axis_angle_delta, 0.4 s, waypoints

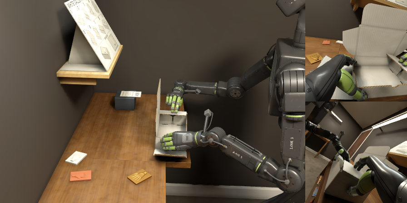R 504 -86 887, -4 72 -69, -4 69 72, 61, tips 16 4 125, 24 81 126, 6 80 125, -10 41 63, -21 39 57. L 452 107 856, 40 -64 -65, -90 -42 -13, 96, tips 16 11 122, 23 -99 126, 4 -106 125, -12 -107 122, -28 -105 102. Base. Camera 205 1295 1593, 26 -87 -42, -95 -30 3

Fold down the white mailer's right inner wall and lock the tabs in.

right position: 0.1 0.4 -1.3; rotation: -1.00 -0.06 0.00 17.1; gripper: 5.0; thumb: 0.0 0.7 0.0; index: -0.1 -0.5 0.0; middle: 0.0 -0.4 0.0; ring: 0.0 0.0 0.0; little: 0.0 0.0 0.0
left position: -0.2 -0.3 -0.9; rotation: -0.35 0.88 -0.31 2.2; gripper: 8.3; thumb: 0.1 -0.3 0.1; index: -1.8 0.7 -0.1; middle: 1.0 1.1 0.2; ring: 0.0 -0.1 0.0; little: 0.0 -0.1 0.0
base: 0.0 0.0 0.0
